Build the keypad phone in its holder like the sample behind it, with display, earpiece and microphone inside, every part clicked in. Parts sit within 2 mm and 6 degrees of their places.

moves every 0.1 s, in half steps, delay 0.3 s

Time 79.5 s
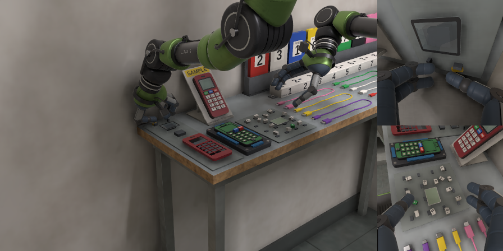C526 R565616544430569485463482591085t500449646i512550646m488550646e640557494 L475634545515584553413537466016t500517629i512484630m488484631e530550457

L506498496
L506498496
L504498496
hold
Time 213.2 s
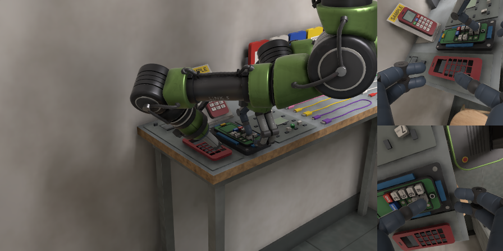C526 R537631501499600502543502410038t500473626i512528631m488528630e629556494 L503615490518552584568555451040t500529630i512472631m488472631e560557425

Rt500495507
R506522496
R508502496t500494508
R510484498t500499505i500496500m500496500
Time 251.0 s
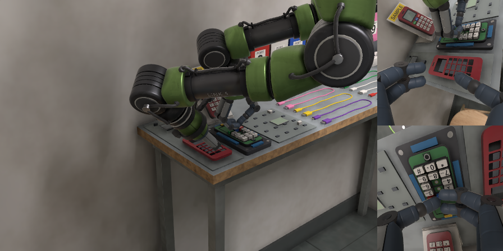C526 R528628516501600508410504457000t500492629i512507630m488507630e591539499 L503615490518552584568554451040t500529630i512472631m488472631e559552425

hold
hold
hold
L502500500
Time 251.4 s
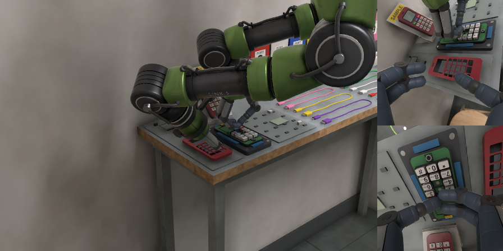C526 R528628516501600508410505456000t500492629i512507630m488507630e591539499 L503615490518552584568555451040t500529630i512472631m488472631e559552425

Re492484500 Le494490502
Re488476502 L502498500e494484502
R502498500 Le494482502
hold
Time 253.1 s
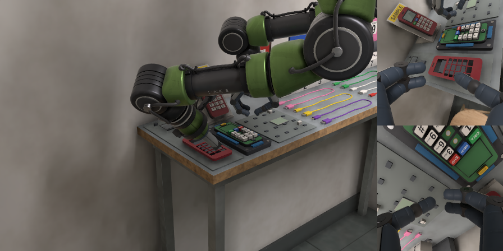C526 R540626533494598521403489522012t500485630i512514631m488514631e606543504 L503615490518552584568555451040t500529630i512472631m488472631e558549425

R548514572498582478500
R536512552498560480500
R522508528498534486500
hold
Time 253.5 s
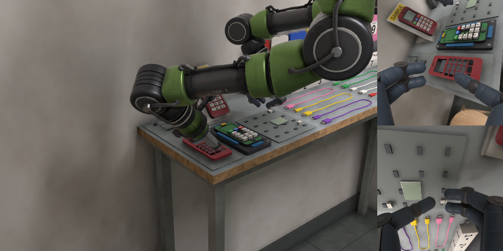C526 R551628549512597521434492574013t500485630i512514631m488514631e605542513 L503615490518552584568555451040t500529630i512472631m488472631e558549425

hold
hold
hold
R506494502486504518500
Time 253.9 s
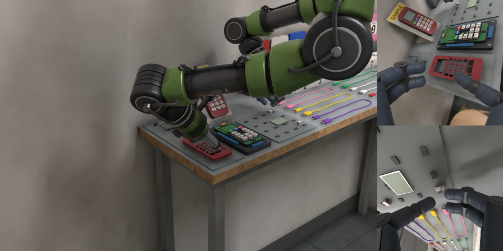C526 R556630556526595515456498590013t500485630i512514631m488514631e599537522 L503615490518552584568554451040t500529630i512472631m488472631e558549425

R508490504474508534500
R510496506470510540500
R510506504474508536500
R506508502484506524500
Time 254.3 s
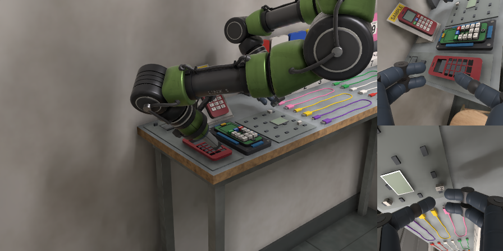C526 R556629556522597510457500591013t500485630i512514631m488514631e603538522 L503615490518552584568554451040t500529630i512472631m488472631e558549425

R502504500
hold
hold
R502500498
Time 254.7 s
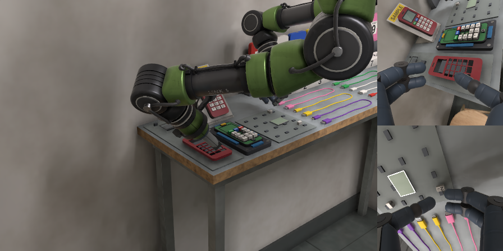C526 R557630556504600496461505592013t500485630i512514631m488514631e608540522 L503615490518552584568555451040t500529630i512472631m488472631e558549425

hold
hold
hold
R504500498
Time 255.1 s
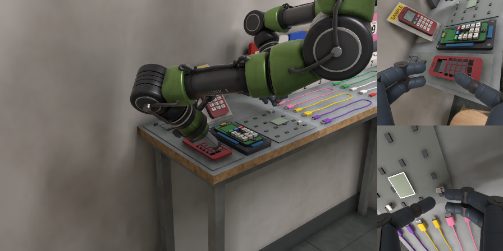C526 R557630556502600495462505592013t500485630i512514631m488514631e608540522 L503615490518552584568555451040t500529630i512472631m488472631e558549425

hold
hold
hold
R502510500498498500500
R500520500
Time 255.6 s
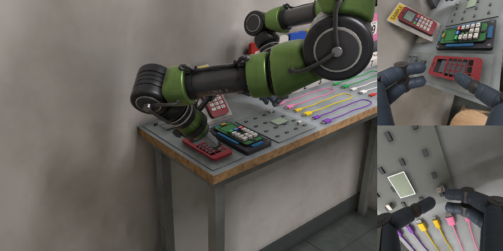C526 R557630556502600495462505592013t500485630i512514631m488514631e609541522 L503615490518552584568555451040t500529630i512472631m488472631e558549425

R500524500500498500500
R500520500
R502514498
R502508498
hold
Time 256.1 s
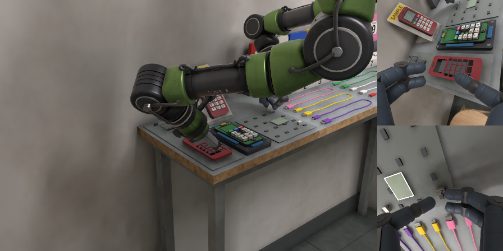C526 R557633556502600495461506592013t500485630i512514631m488514631e606539524 L503615490518552584568555451040t500529630i512472631m488472631e558549425

hold
hold
Rt500506500i500495500m500495500
hold
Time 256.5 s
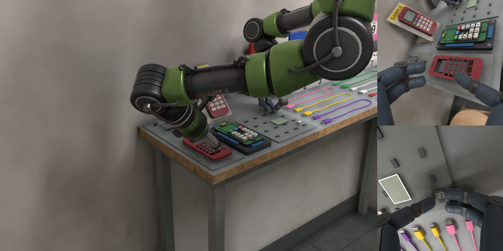C526 R557635556502600495460505592013t500485630i512514631m488514631e606539525 L503615490518552584568555451040t500529630i512472631m488472631e558549425

Rt500506500i500495500m500495500
Rt500501500i500499500m500495500
Rt500500499i500500499m500495499
Rt500503498i500498498m500499499
R502496498i500498499
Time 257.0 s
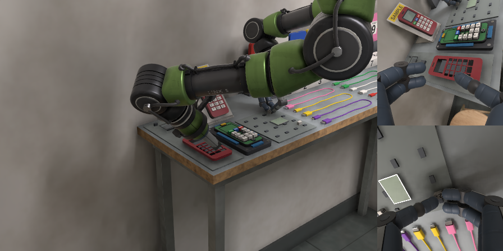C526 R557635556502600495460505592004t500490630i512511631m488510631e606539525 L503615490518552584568555451040t500529630i512472631m488472631e558549425

R502488500t500502499m500502500
R502478498
R502472498
R502474498
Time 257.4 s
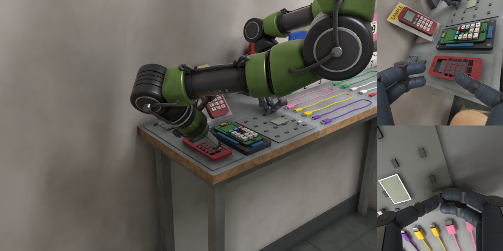C526 R557635556502600495460505592002t500490630i512512631m488507630e606539525 L503615490518552584568555451040t500529630i512472631m488472631e558549425

R502482500
hold
hold
hold
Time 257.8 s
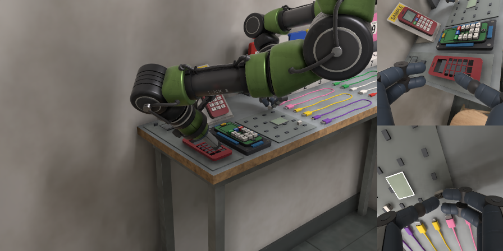C526 R557631556502600495460505592003t500490629i512512631m488508630e608540523 L503615490518552584568555451040t500529630i512472631m488472631e558549425

hold
hold
R500498498
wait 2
R500498500
hold
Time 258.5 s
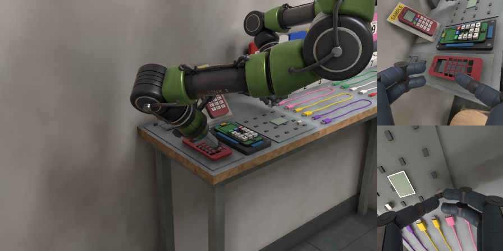C526 R557630556502600495460505592003t500490629i512512631m488508630e608540523 L503615490518552584568555451040t500529630i512472631m488472631e558549425

hold
hold
R490490478508476514500t500501500i500496498
R476484456516452526500
R460480430526426530500
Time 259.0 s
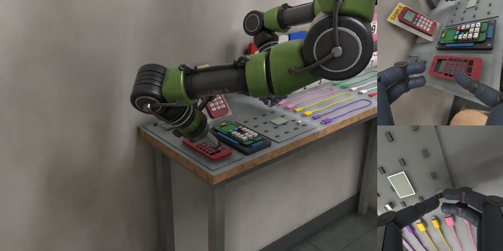C526 R557630556502600495460505592003t500490629i512512631m488508630e608540523 L503615490518552584568555451040t500529630i512472631m488472631e558549425

R448480416530410526500
R442484408532402516500
R438490406532398504500
R436494406528398492500
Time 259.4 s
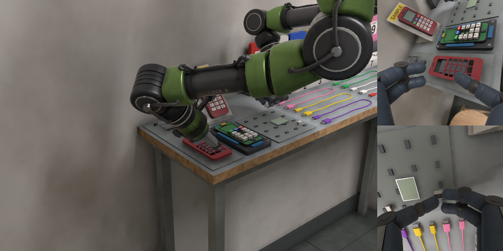C526 R551628549489599504435490575003t500490630i512511631m488508630e615545511 L503615490518552584568555451040t500529630i512472631m488472631e558549425

R434498408524398484500
R434502408516398474500
R436504410508402466500
R446504426500418464500
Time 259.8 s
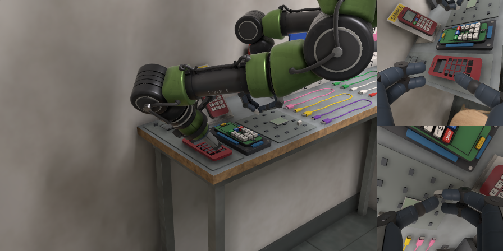C526 R542626535481597512407479529003t500490630i512511631m488508630e614546505 L503615490518552584568555451040t500529630i512472631m488472631e558549425

R462506446496440466500
R480504470494466478500
hold
R502498498498496498500
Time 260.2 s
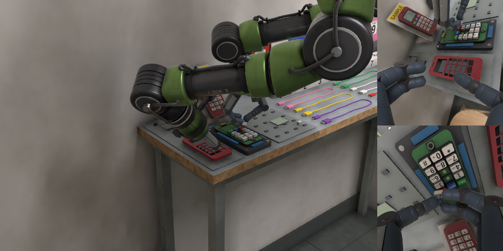C526 R531627519492599511405496470003t500490630i512511631m488508630e599540500 L503615490518552584568555451040t500529630i512472631m488472631e558549425

hold
hold
hold
hold
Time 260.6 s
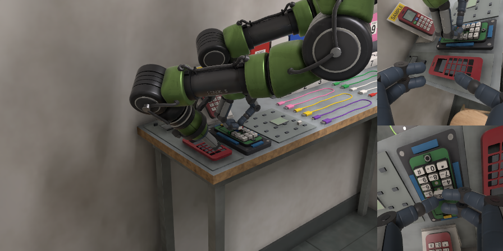C526 R528628516501600508410504456003t500490630i512511631m488508630e590536499 L503615490518552584568554451040t500529630i512472631m488472631e558549425

R500506500500498500500
R502512500
R502514500
R502510500500498500500i500499500
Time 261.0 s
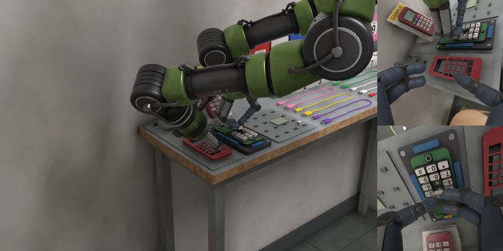C526 R528627516501600508410504456003t500490630i512511631m488508630e590536499 L503615490518552584568555451040t500529630i512472631m488472631e558549425

Rt500501500
R502502500t500499500i500501500m500501500
Rt500497500i500502500m500503500
Rt500496500i500504500m500504500
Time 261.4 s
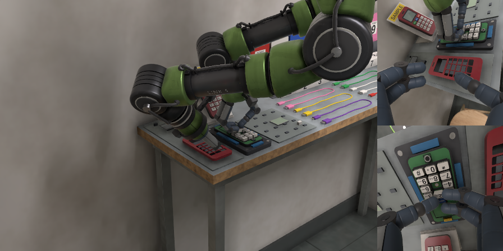C526 R528630516501600508411504455003t500490630i512511631m488508630e588535499 L503615490518552584568555451040t500529630i512472631m488472631e558549425

Rt500495500i500505500m500505500
Ri500505500
Rt500497500i500503500m500502500
R504498500t500494500i500504500m500504500
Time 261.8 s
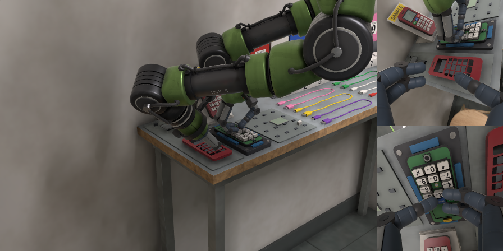C526 R528630516501600508411504455007t500487630i512513631m488510630e588535499 L503615490518552584568555451040t500529630i512472631m488472631e558549425

R504492500t500485499i500511500m500512500
R502486498500498500500t500484499i500512500m500514500
R494480488494482502500t500491499i500508499
R486480476490466500500t500498500i500503500
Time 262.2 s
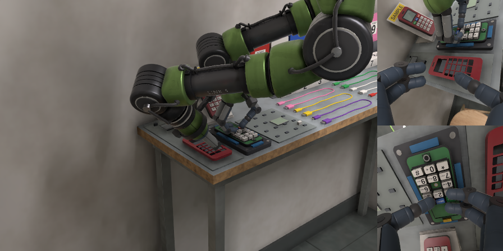C526 R528630516501600508411504455016t500483630i512517631m488514630e588535499 L503615490518552584568555451040t500529630i512472631m488472631e558549425

R484484470488460500500
R486488472490464500500
R492494482492476500500t500501500
hold
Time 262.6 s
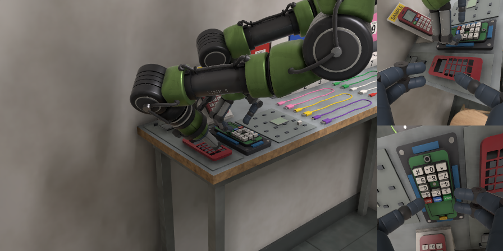C526 R527627514500600505415503447041t500470629i512528630m488527630e590536498 L503615490518552584568555451040t500529630i512472631m488472631e558549425

hold
hold
hold
R500510498
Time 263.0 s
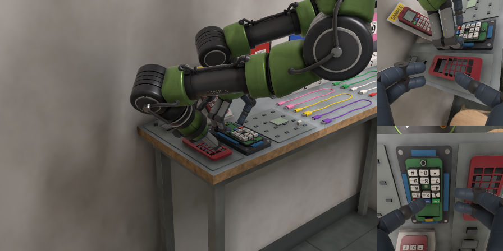C526 R524626510500600500425500433040t500471629i512528631m488528630e591536497 L503615490518552584568555451040t500529630i512472631m488472631e558549425

R498520496
R498526496
R500524498
R500528500
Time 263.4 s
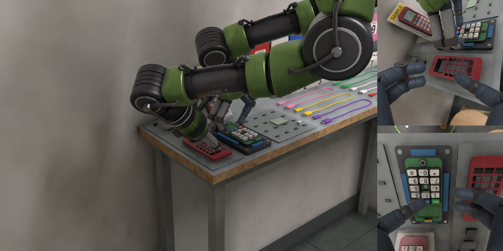C526 R524627510500600500425500433040t500471629i512528631m488528630e590536497 L503615490518552584568555451040t500529630i512472631m488472631e558549425

R502530500
R502530498
Rt500499504
R502524498
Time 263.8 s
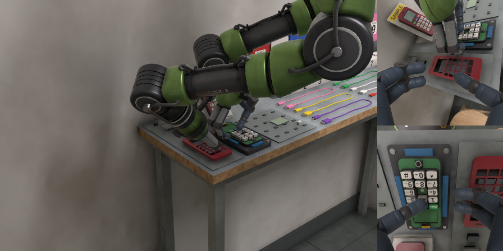C526 R524631510501600500425501434040t500471627i512528631m488528630e586533497 L503615490518552584568555451040t500529630i512472631m488472631e558549425

Rt500499506
Rt500498507
R502520498
R500502498t500498508
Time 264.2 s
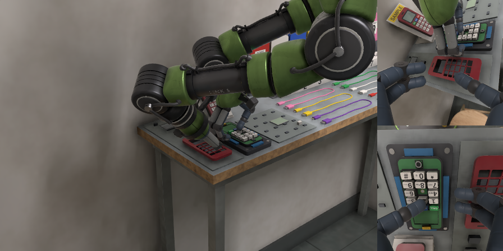C526 R524631510502600502425502434039t500472626i512528631m488528630e583531496 L503615490518552584568555451040t500529630i512472631m488472631e558549426

R506482500t500501505i500496500m500496500
R526478512494502500500t500510502i500488500m500488500
R552478526492506496500t500513499i500488500
R580482542492508492500t500506497i500497499m500498500
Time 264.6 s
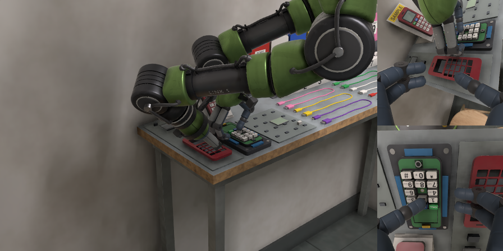C526 R524630510502600502425502434040t500471630i512528631m488528630e584532496 L503615490518552584568555451040t500529630i512472631m488472631e558549426

R600488550492510488500t500515491i500490495m500491496
R610494556490512486500t500504498i500497499m500498499
R610496558490514484500t500511494i500491496m500491496
R608502560490514484500t500496504i500501502m500500502
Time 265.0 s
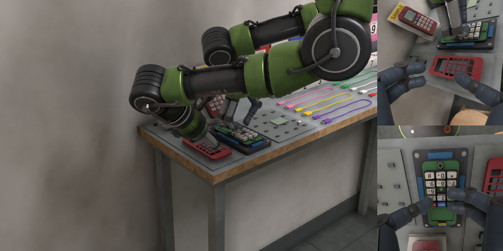C526 R532627515505600497423502436020t500482629i512518630m488519630e595539498 L503615490518552584568554451040t500529630i512472631m488472631e558549425

R608504560490514484500t500502500i500498500m500497500
R610510558488512484500t500494504i500503503m500502503
R606512556490512484500
R588514544492510486500
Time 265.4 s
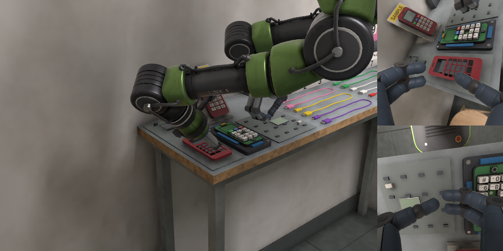C526 R554627526514598489418506443007t500488627i512512629m488513629e611545503 L503615490518552584568555451040t500529630i512472631m488472631e558549425

R564514532494508490500
R536510518
hold
hold
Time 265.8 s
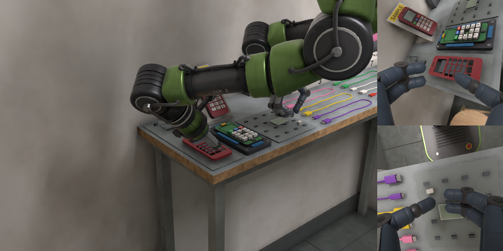C526 R569629534521596483415509448012t500485629i512514630m488514631e617547504 L503615490518552584568555451040t500529630i512472631m488472631e558549425

hold
R502510498500496500500
R502520498500494500500
R502526498500494500500
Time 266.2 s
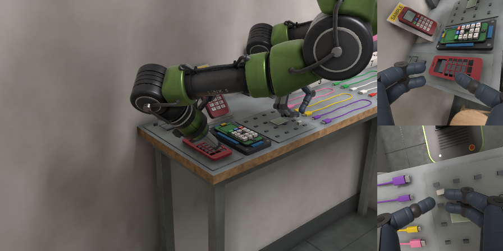C526 R572630536522596481415510449013t500484629i512514631m488514631e618547505 L503615490518552584568555451040t500529630i512472631m488472631e558549425

R502522498
R502516498
Rt500504500i500496500m500496500
R502504500i500495500m500495500
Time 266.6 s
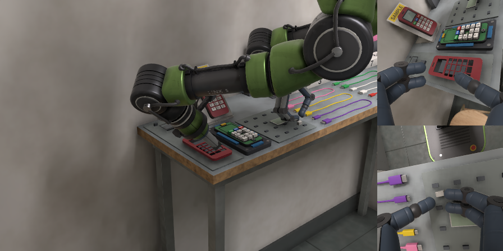C526 R572633536523596482416510446013t500484629i512514631m488514631e617547505 L503615490518552584568555451040t500529630i512472631m488472631e558549425

Rt500505500i500495500m500495500
Rt500505500i500495500m500495500
Rt500505500i500499500m500495500
Rt500501499m500499499
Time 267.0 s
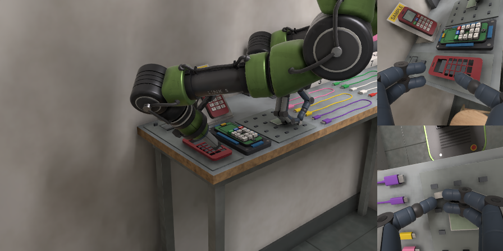C526 R572635536523596482416510446006t500488629i512511631m488511631e616546505 L503615490518552584568555451040t500529630i512472631m488472631e558549425

R502500498i500498498
R502492498
R502484498504498502500t500502499i500497498
R504482498516488516500i500497499
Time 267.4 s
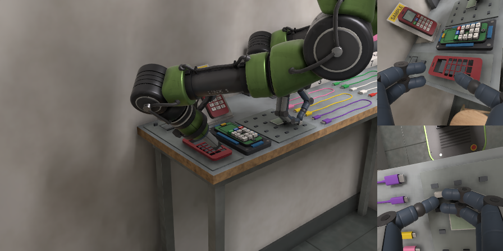C526 R572635536523596482416510446002t500489630i512511632m488507630e616546505 L503615490518552584568555451040t500529630i512472631m488472631e558549425

R506484496530476532500
R508486494544466552500
R508486492554458566500
R504490494556454578500
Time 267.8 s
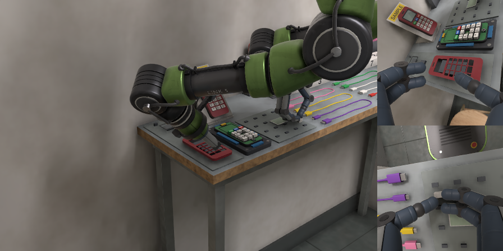C526 R572633536519598488418509443003t500489630i512511631m488508630e619547504 L503615490518552584568554451040t500529630i512472631m488472631e558549425

R502492498550452582500
R500498498538460570500
R500502496526470554500
R498508496514482532500
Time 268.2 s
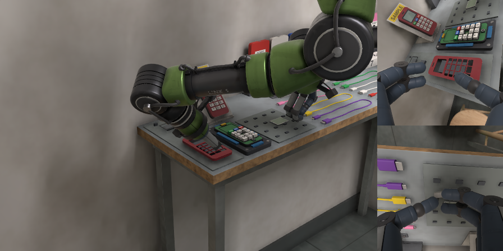C526 R572631536479596519433500426003t500489630i512511631m488508630e647549494 L503615490518552584568555451040t500529630i512472631m488472631e558549425

R500514496
R500514498
R500510498t500501499i500498499
R500506500t500501500i500499500
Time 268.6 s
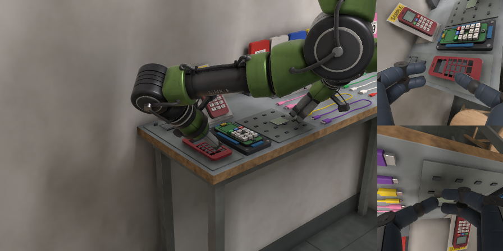C526 R571631536449582526448494415003t500489630i512511631m488508630e665546490 L503615490518552584568555451040t500529630i512472631m488472631e558549425

R502502500t500499500i500501500m500501500
R502500500t500498500i500502500m500503500
Rt500496500i500504500m500504500
Rt500494500i500506500m500507501
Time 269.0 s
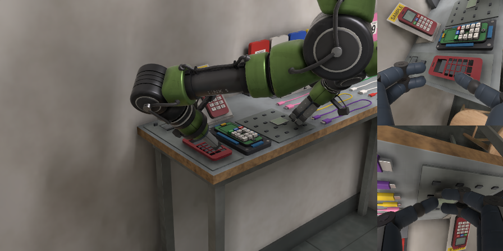C526 R571633536448581526448494415003t500489630i512511632m488508630e665546490 L503615490518552584568555451040t500529630i512472631m488472631e558549426

Rm500506501
Ri500502499
hold
Rm500501500
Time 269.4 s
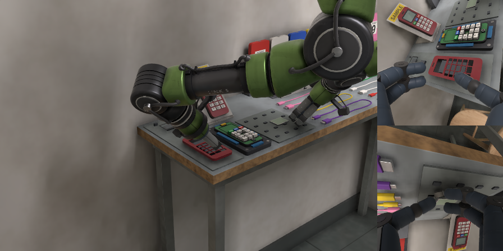C526 R571633536448581526448494415015t500483630i512516631m488514631e665546490 L503615490518552584568555451040t500529630i512472631m488472631e558549426

hold
R500492500
R502484500
R502474498
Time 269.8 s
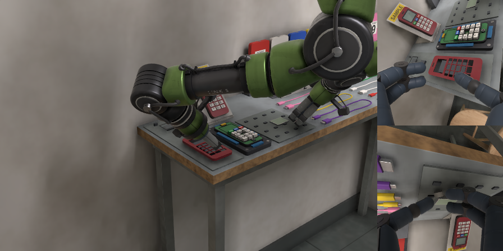C526 R571633536448581526448494415017t500482630i512516631m488516631e665546490 L503615490518552584568555451040t500529630i512472631m488472631e558549426

R502470498
hold
R502488498
hold
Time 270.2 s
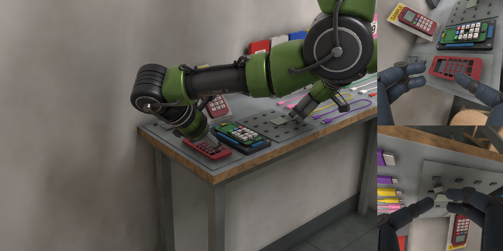C526 R571629536448581526448494415017t500482630i512516631m488516631e666545490 L503615490518552584568555451040t500529630i512472631m488472631e558549426

hold
hold
R494500498486498484500
R486502496470496466500
R474504494454492446500
